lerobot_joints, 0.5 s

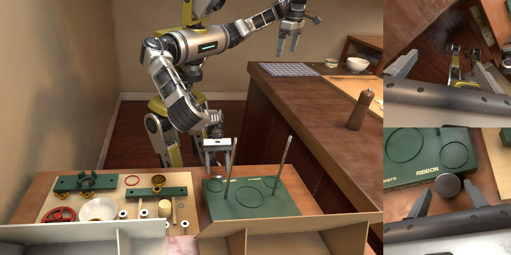R joints 72 23 -125 119 -149 102 -29, 348 -168 37, 53 -43 -73, -62 -78 1, 64. L joints 137 63 -103 119 -57 105 -122, 318 256 411, 0 0 -100, 0 -100 0, 110. Torso joints 430. Base. Camera 775 -802 703, -57 63 -54, 72 69 5
{"right_j1.pos": 71.8, "right_j2.pos": 22.9, "right_j3.pos": -125.3, "right_j4.pos": 118.7, "right_j5.pos": -149.3, "right_j6.pos": 102.3, "right_j7.pos": -28.7, "right_grip.pos": 59, "left_j1.pos": 137.2, "left_j2.pos": 63.2, "left_j3.pos": -103.1, "left_j4.pos": 118.7, "left_j5.pos": -57.2, "left_j6.pos": 105.4, "left_j7.pos": -122.4, "left_grip.pos": 100, "t1.pos": 430.3, "forward.pos": 0.0, "left.pos": 0.0, "turn_left.pos": 0.0}

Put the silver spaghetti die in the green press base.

{"right_j1.pos": 71.7, "right_j2.pos": 23.7, "right_j3.pos": -125.9, "right_j4.pos": 117.2, "right_j5.pos": -150.0, "right_j6.pos": 99.8, "right_j7.pos": -29.6, "right_grip.pos": 59, "left_j1.pos": 137.2, "left_j2.pos": 63.2, "left_j3.pos": -103.1, "left_j4.pos": 118.7, "left_j5.pos": -57.2, "left_j6.pos": 105.4, "left_j7.pos": -122.4, "left_grip.pos": 100, "t1.pos": 430.3, "forward.pos": 0.0, "left.pos": -0.1, "turn_left.pos": 0.0}
